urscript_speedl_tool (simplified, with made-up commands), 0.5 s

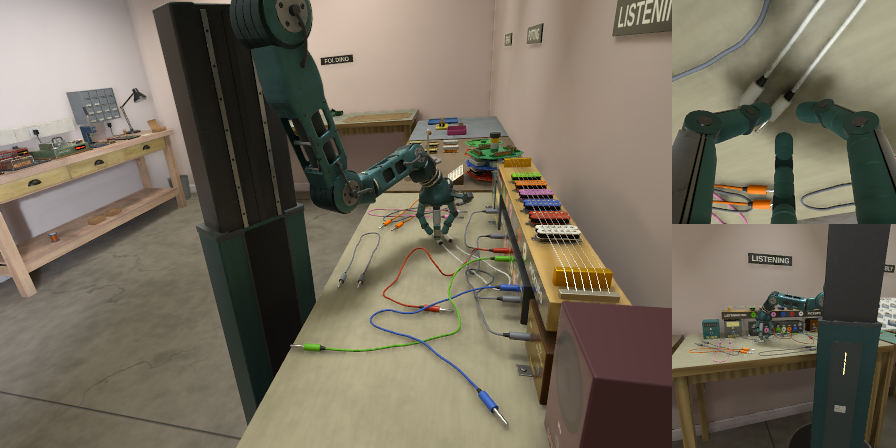R 241 465 1009, 4 100 6, -95 6 -30, 27, tips 0 -22 152, 19 11 152, -19 11 152. Base. Camera 505, -4 38 92, 100 10 0

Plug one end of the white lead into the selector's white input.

speedl(in_tool([0.007, 0.002, 0.036, 0.00, 0.00, 0.00]), a=5)
rq_move(208)
set_thumb([0.000, 0.000, 0.000])
set_index([0.000, 0.000, 0.000])
set_middle([0.000, 0.000, 0.000])
set_base([0.000, 0.000, 0.000])
